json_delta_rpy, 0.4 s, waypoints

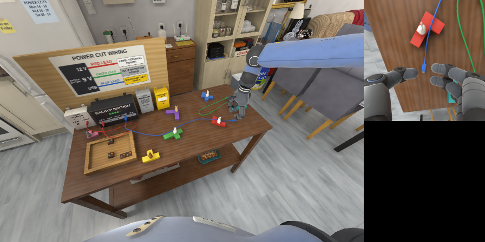R 739 -315 69, -1 0 -100, 99 15 -1, 27, tips 0 -25 159, 15 24 160, -15 24 160. Base. Head 2 48. Camera 135 -4 681, 66 2 -75, 3 -100 0

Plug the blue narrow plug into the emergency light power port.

{"arm": {"position": {"x": 0.7, "y": -6.3, "z": -68.1}, "rotation": {"roll": -0.4, "pitch": 0.0, "yaw": -4.1}, "index": {"index_x": 0.0, "index_y": 0.1, "index_z": -0.1}, "middle": {"middle_x": 0.0, "middle_y": 0.6, "middle_z": 0.2}}}
